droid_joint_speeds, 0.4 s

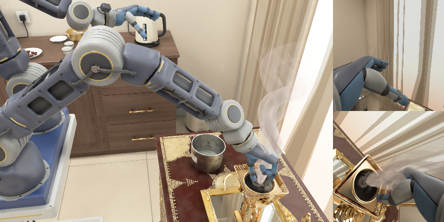R joints 10 46 4 82 125 -18 -132, 870 -254 249, 4 -22 -98, 98 -19 8, 18, tips 12 18 105, 13 61 105, 5 37 62, -8 34 55. L joints -3 -21 -2 142 39 -26 18, 610 161 541, 82 -27 -50, -49 -78 -39, 81, tips 13 10 103, 18 -89 104, 3 -89 105, -11 -90 102. Torso joints 606. Camera 550 -744 833, 10 81 -57, 99 -13 0

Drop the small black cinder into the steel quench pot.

[0.06, 0.06, 0.13, -0.12, 0.05, -0.13, -0.16, 0.78, 0.000, 0.000, 0.000, 0.000, 0.000, 0.000, 0.000, 0.000, 0.000, 0.000, 0.000, 0.000, 0.00, 0.00, 0.00, 0.00, 0.00, 0.00, 0.00, 0.00, 0.000, 0.000, 0.000, 0.000, 0.000, 0.000, 0.000, 0.000, 0.000, 0.000, 0.000, 0.000, 0.000]
